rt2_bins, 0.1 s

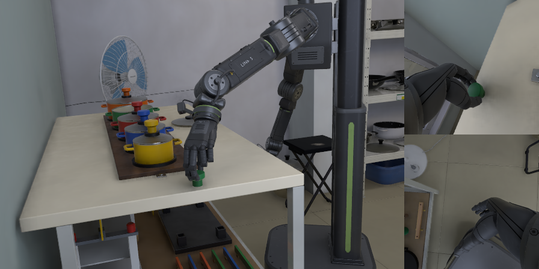R 276 -276 442, 27 72 -64, 10 -68 -73, 81, tips 13 -10 103, 18 89 104, 3 90 105, -11 90 102, -24 88 86. L 288 840 880, 0 0 -100, -10 -99 0, 28, tips 13 -18 104, 20 -59 106, 5 -59 105, -8 -34 52, -18 -33 47. Base. Camera 54 1670 1177, 25 -94 -24, -97 -24 -6

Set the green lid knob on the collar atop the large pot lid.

0 128 128 128 128 128 128 0 128 128 128 128 128 128 128 128 128 128 128 128 128 128 128 128 128 128 128 128 128 214 127 130 129 128 128 128 128 128 128 128 128 128 128 128 127 128 128 128
